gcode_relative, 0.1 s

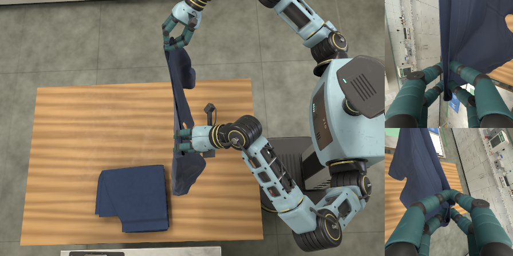R 601 -187 1448, 57 52 -64, 81 -22 55, 0, tips 19 -3 130, 19 6 133, -19 5 132, -19 -7 133. L 572 119 1437, 73 -9 -68, -68 -5 -73, 0, tips 20 7 132, 19 -8 133, -19 -10 133, -19 5 132. Base. Camera 499 382 2420, 4 -30 -95, -100 2 -5

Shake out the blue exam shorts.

T1 G91 G1 X16.2 Y0.7 Z-6.4 A-1.1 B-2.9 C0.2 S0.0
T2 G91 G1 X12.8 Y-1.2 Z-5.0 A0.5 B-2.0 C1.2 S0.0
